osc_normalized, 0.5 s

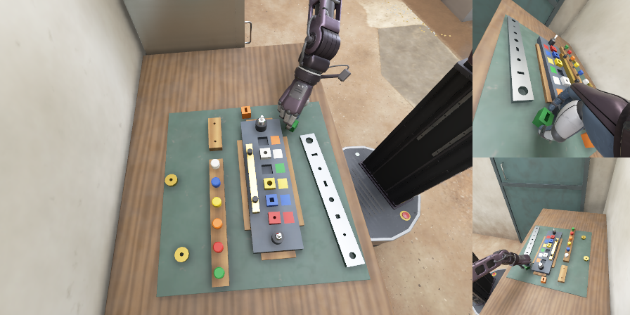R 463 -173 35, 0 1 -100, 86 51 0, 18, tips 12 18 105, 13 61 106, 5 36 62, -8 34 55, -18 33 50. Base. Camera 755 139 599, -16 -43 -89, -91 41 -3

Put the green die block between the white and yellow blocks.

[0.000, 0.003, -0.011, 0.000, 0.000, 0.000, 0.75, -0.005, 0.031, 0.000, 0.002, -0.042, 0.000, 0.000, 0.000, 0.000, 0.000, 0.000, 0.000, 0.000, 0.000, 0.000, 0.000, 0.000, 0.000]
